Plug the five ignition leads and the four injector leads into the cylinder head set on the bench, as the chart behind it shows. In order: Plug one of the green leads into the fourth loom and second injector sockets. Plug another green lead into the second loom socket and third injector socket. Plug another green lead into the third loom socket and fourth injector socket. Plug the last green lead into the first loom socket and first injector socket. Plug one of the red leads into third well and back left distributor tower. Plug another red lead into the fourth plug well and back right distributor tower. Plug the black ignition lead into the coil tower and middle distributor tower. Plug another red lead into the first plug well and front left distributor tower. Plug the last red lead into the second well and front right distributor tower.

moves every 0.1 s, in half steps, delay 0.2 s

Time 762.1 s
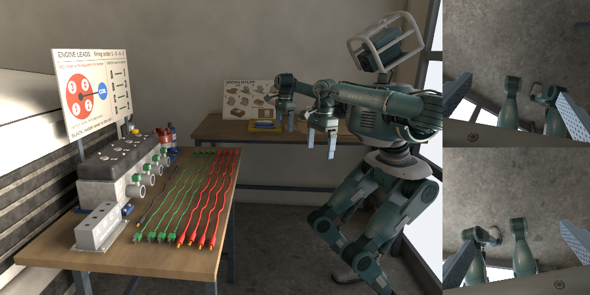C518 R572586583499600501473499596110e583541655 L586585491499600500474500596110e640540440

hold
R500496500 L500496500
R500488500e500488500 L500488500e500488500
R500476500e500476500 L500476500e500476500
R500466500e500464500 L500466500e500464500
R500458500e500458500 L500458500e500458500
R500448500e500454500 L500448500e500454500
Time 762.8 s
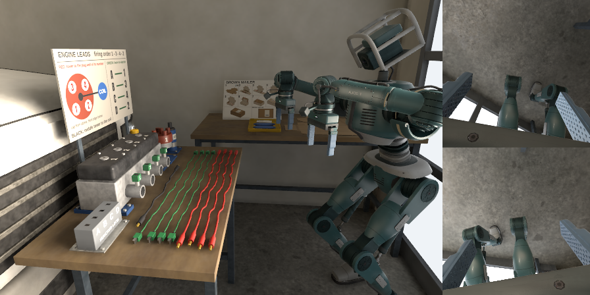C518 R572581583499600501473499596110e584537655 L586580491499600500474500596110e640535440

R500446500e500452500 L500446500e500454500
R500450500e500452500 L500450500e500452500
R500456500e500454500 L500456500e500454500
R500458500e500456500 L500458500e500456500
R500458500e500458500 L500458500e500456500
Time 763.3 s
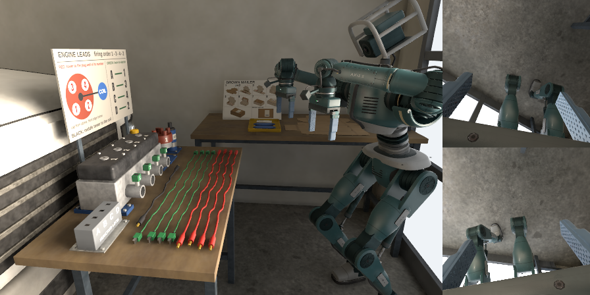C518 R572568583499600501473499596110e584524655 L586566491499600500474500596110e640523440

R500456500e500458500 L500456500e500456500
R500456500e500456500 L500456500e500456500
R500456500e500456500 L500456500e500458500
R500458500e500458500 L500458500e500458500
R500460500e500458500 L500460500e500458500
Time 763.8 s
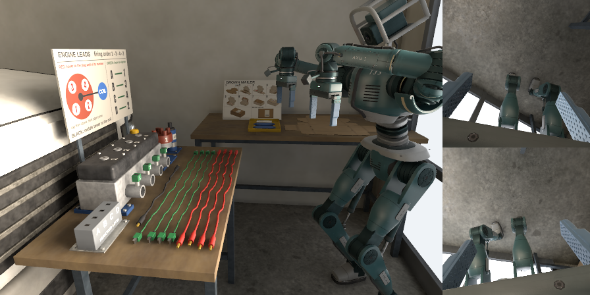C518 R572556583499600501473499596110e584512655 L586555491499600500474500596110e640511440

R500458500e500458500 L500458500e500458500
R500458500e500458500 L500458500e500458500
R500458500e500458500 L500460500e500458500
R500458500e500458500 L500458500e500458500
R500462500e500460500 L500462500e500460500
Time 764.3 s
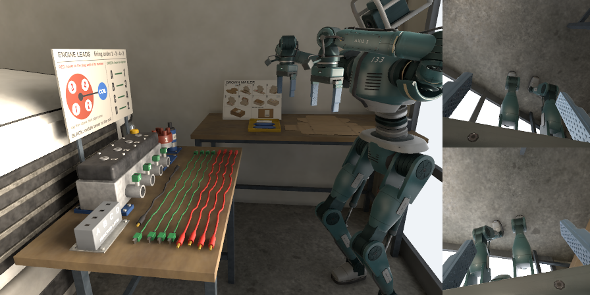C518 R572545583499600501473499596110e584501655 L586543491500600500473500596110e640500440

R500472500e498464501 L500470500e500464500
R500484500e498476501 L500482500e500476497
Le500488500
R500498500
hold
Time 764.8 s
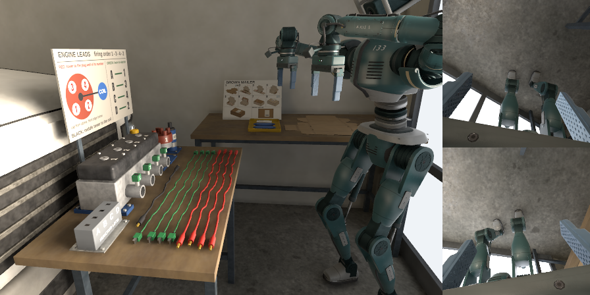C518 R572538583499600501473499596110e583494655 L586537491499600500473500596110e640492440

hold
hold
hold
B505502498
B513506494
B521509489
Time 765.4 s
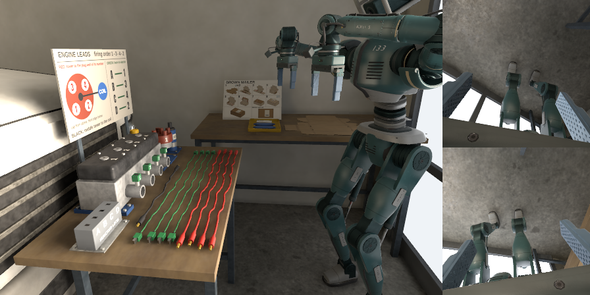C518 R572538583499600501473499596110e583494655 L585537491499600500474500596110e639492440

B529512486
B536515483
B542518479
B548521476
B554523474
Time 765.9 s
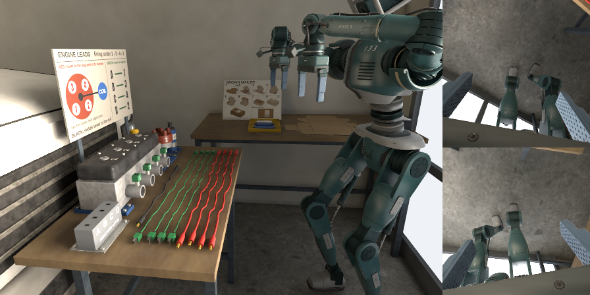C518 R559538578499600501479499598110e574494649 L567537486499600500479500598110e618492431

B558524472
B561525470
B564526469
B566527468
B566527468
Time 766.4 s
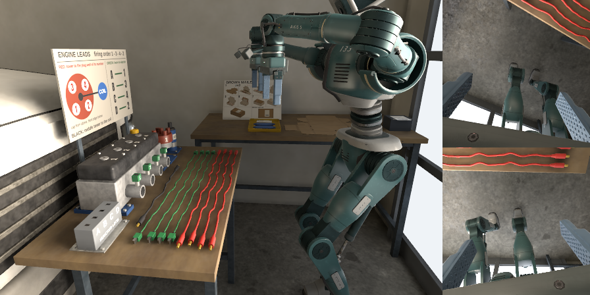C518 R534538570499600501489499599110e557494639 L532537477499600500490500599110e577492418

B565527468
B564526469
B562525470
B558524471
B554523473
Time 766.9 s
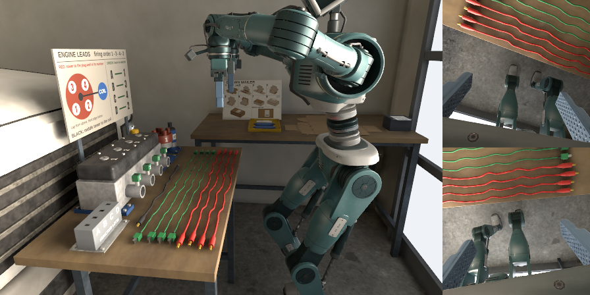C518 R505538564500600501501499600110e536494631 L493537473500600500501500600110e530492408

B549521476
B543518479
B536515482
B529512486
B521510490
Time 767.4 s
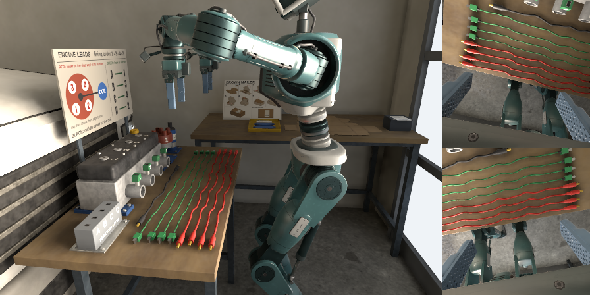C518 R484538562500600501510499600110e521494626 L463537472500600500510500599110e496492405

B514506493
hold
hold
hold
hold
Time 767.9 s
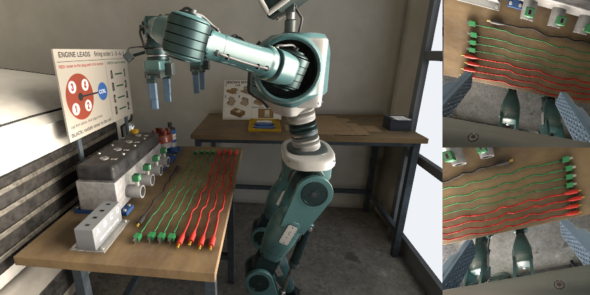C518 R479538562500600501512499599110e517494625 L456537473500600500512500599110e487492405

hold
hold
L500500500
hold
hold
hold
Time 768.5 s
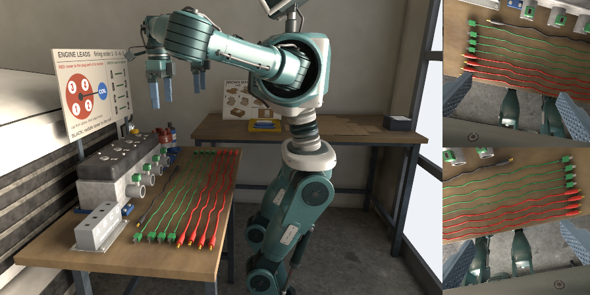C518 R479538562500600501512499599110e517494625 L456537473499600500512500599110e487492405

R502502493497502500500
R504504483490502498500
R507508468483504496500e500502500
R509510455478508493500e498504501
R513508441470512489500e497508500
R515506432463516487500e498512501
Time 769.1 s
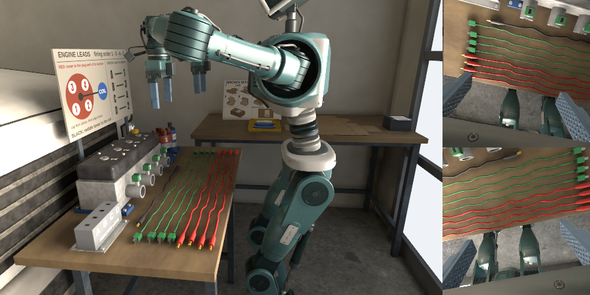C518 R480540556503599490516510598110e516495625 L456537473500600500512500599110e487492405

R517502422457520484500e500512503
R518494413453524479500e498510501
R516484408449530475500e498512501
R510472404446536470500e498514501
R503462408442540466500e500520503
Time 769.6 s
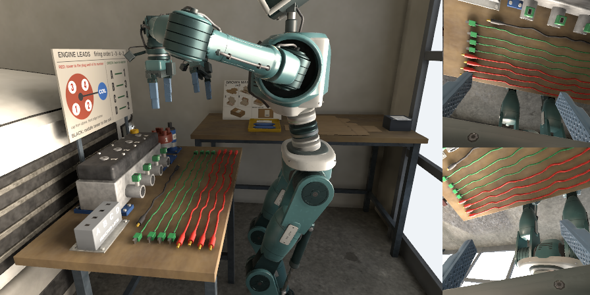C518 R484539535512586451539541583110e516497625 L456537473500600500512500599110e487492405

R492452414442546460500e498520501
R477446424444550456500e498518501
R463444435444554453500e498518501
R447444451446558449500e500520503
R434450469448560445500e502524506
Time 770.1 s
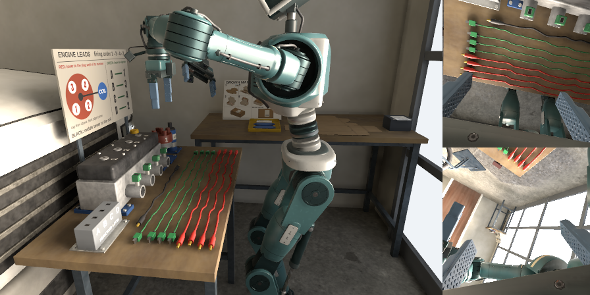C518 R481527513506546411582549531110e515502626 L456537473499600500512500599110e487492405

R424462488451560442500e502526506
R416478503455560444500e502524506
R412492517460560444500e500516500
R414510532463558445500
R419520541467556449500
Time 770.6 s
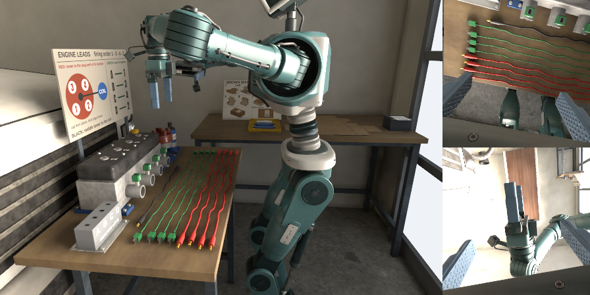C518 R461518510468512406595500468110e515507626 L456537473500600500512500599110e487492405

R430534547472554452500e500514500
R441542548477550454500e501512502
R452548549481544459500e500514503
R462548545486540465500e500510503
R473542542489534472500
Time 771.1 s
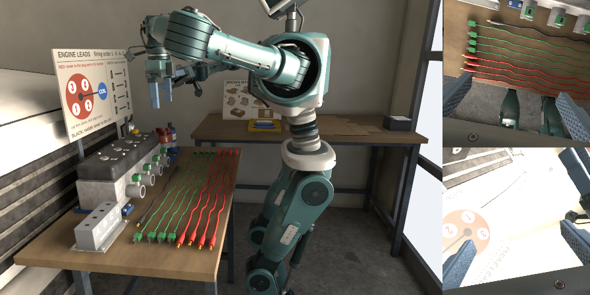C518 R443527522433513427560452436110e515511627 L456537473499600500512500599110e487492405

R482536534492526478500
R488528526496520483500
R493518516498512489500
hold
R497502503
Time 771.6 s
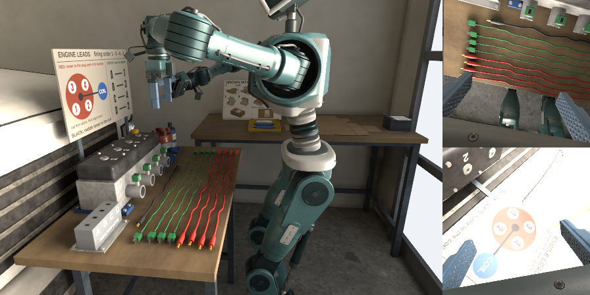C518 R438535530421522442534438429110e515512627 L456537473499600500512500599110e487492405

hold
R500500500
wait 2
R505512515502510496460 L500512494497506497460
R508526530502520490460 L500524487493514495460
R514538544504526486460 L497536479491522492460
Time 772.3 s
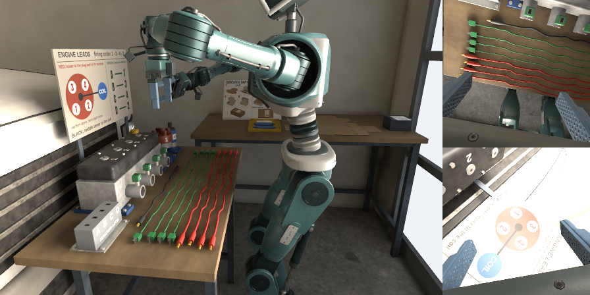C518 R438536530421523443533438429110e516512627 L456537473500600500513500599110e487492405

R516544552505530485460 L496544474488526492460
R517548557505534485460 L497548471487528490460
R517548557504534483460 L498546473487528490460
R517548557506534482460 L498548473487528490460
R518548555507534484462 L498548473487528490465
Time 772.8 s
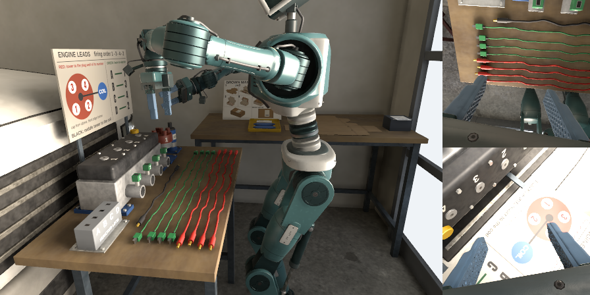C518 R442547543412535467505439421070e519515629 L456548466506599489534508594066e485497405

R520548554507534484500 L497548471487528490500
R520548557505534485500 L495546473488528489500e494512505
R520548557504534483500 L495546473488528489500e492510509
R521548556506534482500 L495546473487528490500
R521546556507534484500 L497548471487528490500
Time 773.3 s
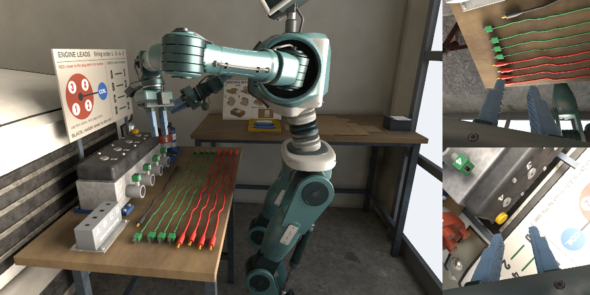C518 R447560558413550497471444422027e519518629 L455560459511596475558514580027e483501406

R521546556507534484500 L497546471487528490500
R523546557506536482500e492510494 L495546473487528490500
R524546556505536485500e489508491 L494546474487528490500
R526546554505534485500 L495548473487528490500
R526546554506534482500 L494546471488528492500
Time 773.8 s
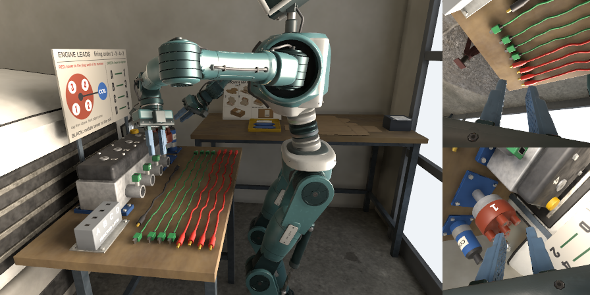C518 R452572574426562526440455434027e517521627 L454573451512591460578516560027e481506409

R524544556506534482500 L494546471488528492500
R524546553507534484500 L495546473487528490500
R526546552505534485500 L494546474488528489500
R527544553504534483500 L494546474488528489500
R527542553504534483500 L494546474487528490500
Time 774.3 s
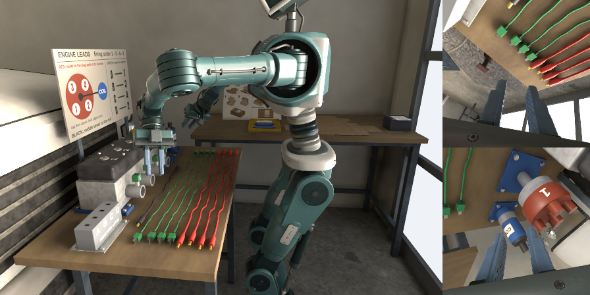C518 R459585588448570549416469455027e516525626 L452586444507585447592514536027e479512411

R527544550506534482500 L494546474487528490500e493516514
R526546549507532484500 L489548475488528492500e492518518
R522546547505532485500 L485552479488526492500e490518522
R514552538505532485500e487522485 L481558487489524491500
R503556529505530485500e475520474 L475558492491522492500
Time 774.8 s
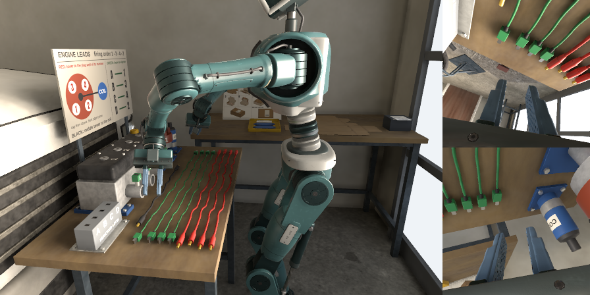C518 R466597602477573565403484482027e516530624 L450599437500577436599508509027e477517416

R493562519504526486500 L470560496492520494500
R486566512504524489500 L470558499493518495500
R482562507502520490500 L473550502495514497500e498544528
R484554503502516493500 L477542504496512498500e503544519
R490530501502510496500 L486524502e502530511
